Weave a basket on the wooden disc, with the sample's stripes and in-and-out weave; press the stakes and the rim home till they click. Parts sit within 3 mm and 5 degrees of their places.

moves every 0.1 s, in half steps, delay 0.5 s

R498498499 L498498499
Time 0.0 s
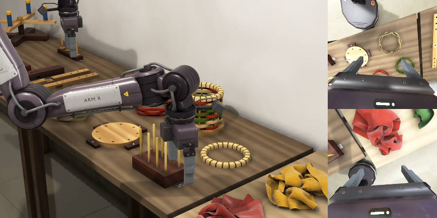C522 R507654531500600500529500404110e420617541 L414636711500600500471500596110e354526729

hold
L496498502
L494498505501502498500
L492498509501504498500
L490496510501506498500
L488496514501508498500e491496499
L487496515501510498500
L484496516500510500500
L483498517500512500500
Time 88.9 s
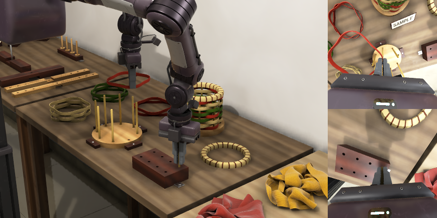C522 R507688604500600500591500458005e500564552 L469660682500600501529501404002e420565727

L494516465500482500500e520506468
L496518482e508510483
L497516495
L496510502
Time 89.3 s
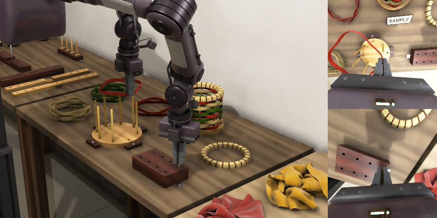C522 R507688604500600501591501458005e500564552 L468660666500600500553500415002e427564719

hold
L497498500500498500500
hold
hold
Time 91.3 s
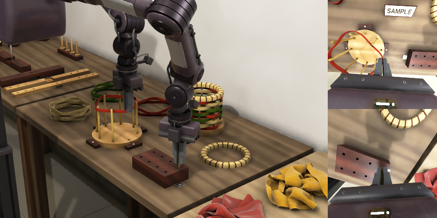C522 R507688604500600500591500458005e500564552 L467674659499600500559500419002e429572711

L497526500500500497516
L497512500
L497504500500500500500
hold
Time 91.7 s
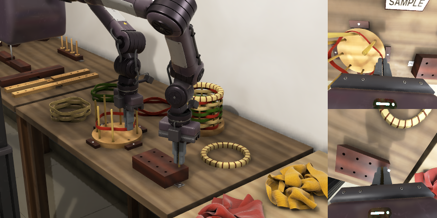C522 R507688604500600500591500458005e500564552 L467690659499600500559501419002e428581706

hold
hold
hold
hold
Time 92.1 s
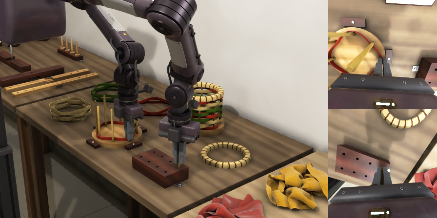C522 R507688604500600500591500458005e500564552 L467696659500600500559500419012e428583705

L497476500
L497450500
L497426500
L497408500e507446526
L497400500
L496402502
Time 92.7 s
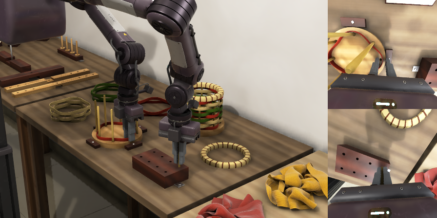C522 R507688604500600500591500458005e500564552 L467695659500600500559500419018e428582706

L487418510
L473440525
L452470544
L436494562500498500500
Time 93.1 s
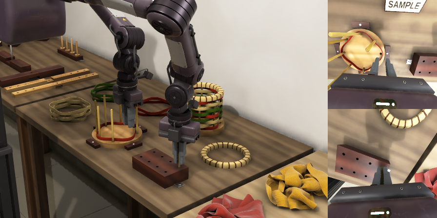C522 R507688604500600500591500458005e500564552 L467678659501600500559500419018e429571712

L429506571
L427506573
L427506573500498500500e432484561
L427508570
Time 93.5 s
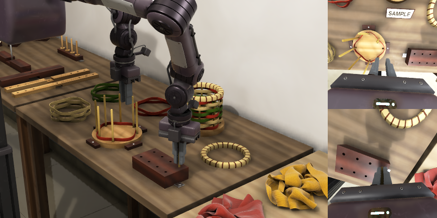C522 R507688604500600501591500458005e500564552 L463662663501600500559500419018e425564721

L427508570
L426508571
L427508573500498500500
L427510573
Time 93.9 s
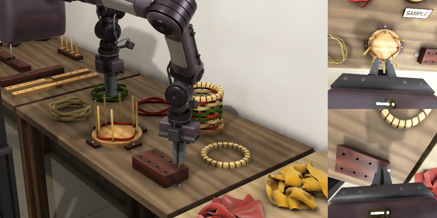C522 R507688604500600500591500458005e500564552 L448663678501600500560500420018e410562736

L432524566
L440542557502498501500
L458562541e452530503
L478572521500500500500e481542495
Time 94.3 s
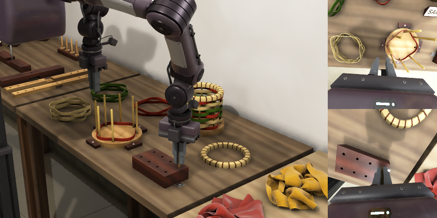C522 R507688604500600500591500458005e500564552 L432665694501600500561500420018e390559747

L491560508
L496540502
L498518499
hold
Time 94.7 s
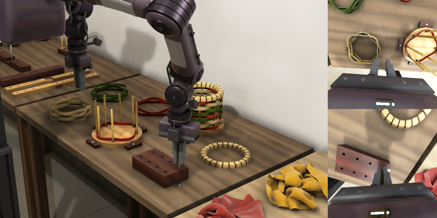C522 R507688603500600500591500458005e500564552 L419672708500600500562500421018e373562750

hold
L501512498
L502526497500498500500
L502528497
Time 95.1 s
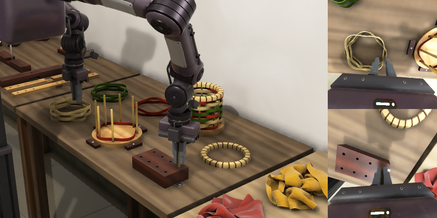C522 R507688604500600500591500458005e500564552 L417684710500600500562500421018e373567749

L501524498
L498522499
L498518499
L497510500
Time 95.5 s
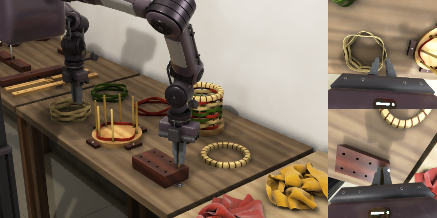C522 R507688604500600500591500458005e500564552 L417686710500600500562500421018e374569749

hold
hold
L498498499500500500482
hold
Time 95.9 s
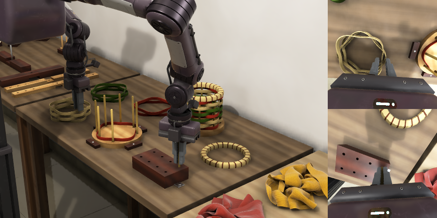C522 R507688604500600500591500458005e500564552 L418692710500600500562500422018e376572748

hold
L498500499
hold
hold
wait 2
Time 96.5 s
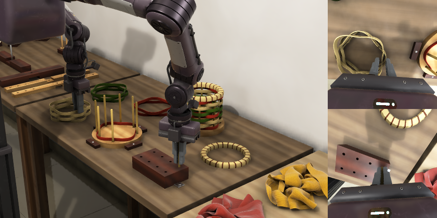C522 R507688604500600500591500458005e500564552 L418692710500600500562500422018e376572748

L497476500
L498450499
L504424495
L509408489e497454510
L523406475
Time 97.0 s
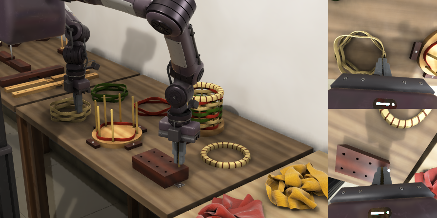C522 R507688604500600500591500458005e500564552 L418692709500600500562500422001e376572748

L535414462
L549432447
L561452436
L566472430
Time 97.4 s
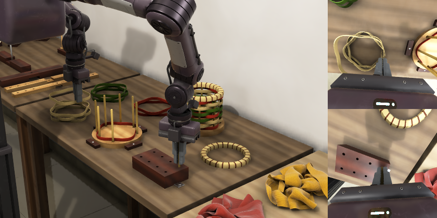C522 R507688604500600500591500458005e500564552 L419677708500600500562500422001e373565750

L571486426e602506461
L572494425e601510450
L571498426e593510444
L568500426
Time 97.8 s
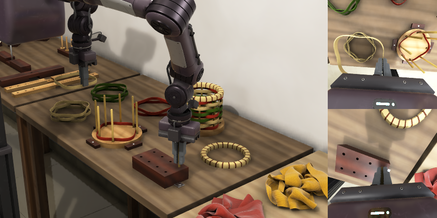C522 R507688604500600500591500458005e500564552 L430662697500600500562500422001e386561748

L568498427e579496435
L567498428e576484430
L565500434e563494430
L546508452e541510445
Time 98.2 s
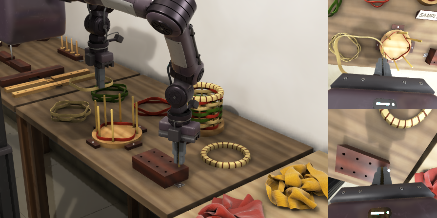C522 R507688604500600500591500458005e500564552 L446660681500600500562500422001e409563737

L525516471e522512466
L507520491
L500516500
L497508500
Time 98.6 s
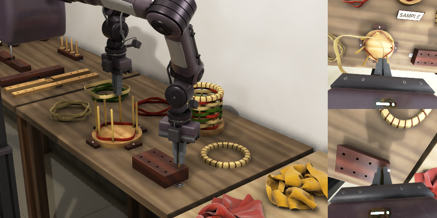C522 R507688604500600500591500458005e500564552 L462660665500600500562501422001e425562721

hold
hold
hold
L499508502
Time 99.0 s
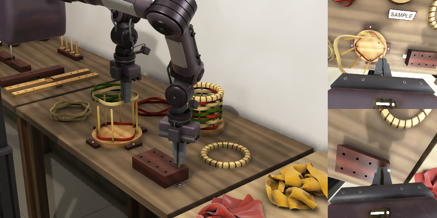C522 R507688604500600500591500458005e500564552 L466664662500600500562500422001e428564717

L499518502500498500500
L497526500
L497534500
L497556500
L497578500
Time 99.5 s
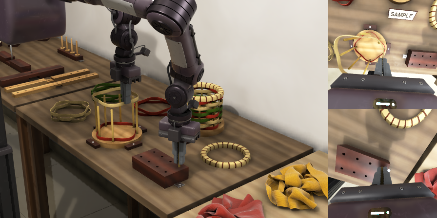C522 R507688604500600500591500458005e500564552 L466665661500600500562500422001e428565716

L497582500
L497576500
L497558500
L497536500500500497517
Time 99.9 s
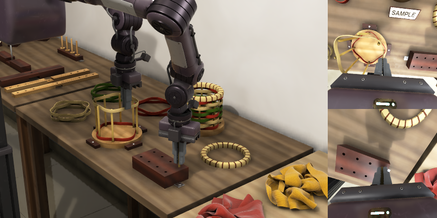C522 R507688604500600500591500458005e500564552 L466672662500600500563500422001e428570714

L497514500
L499504502500500500500
hold
hold
